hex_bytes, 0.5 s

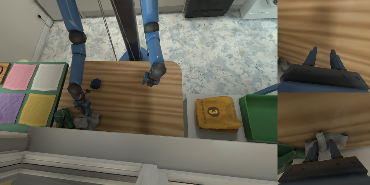R -478 851 148, -4 87 -50, 100 0 -8, 37. L -36 789 328, -31 95 7, 93 31 -20, 44. Base. Camera 1028, -11 94 32, 99 12 0

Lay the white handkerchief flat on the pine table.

7F27FF83F800800800ADE800800800800800800877800800800
